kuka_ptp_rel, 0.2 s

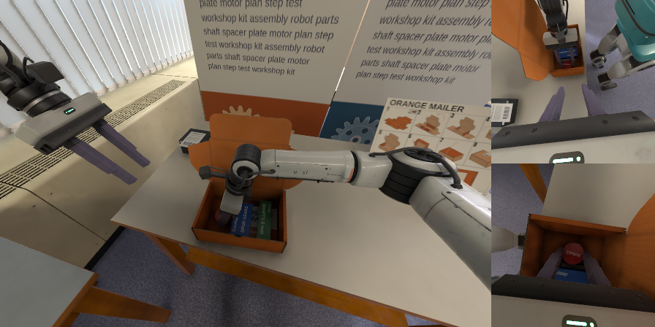R joints 77 14 -92 95 -103 69 0, 421 71 821, 4 29 -96, 99 -15 0, 52. L joints 78 66 -57 100 -64 97 -57, 418 256 1035, -6 -50 -87, -99 13 0, 44. Torso joints 340. Base. Head 0 44. Camera 152 0 1313, 72 0 -69, 0 -100 0

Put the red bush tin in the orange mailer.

R: GRIP(63.2)
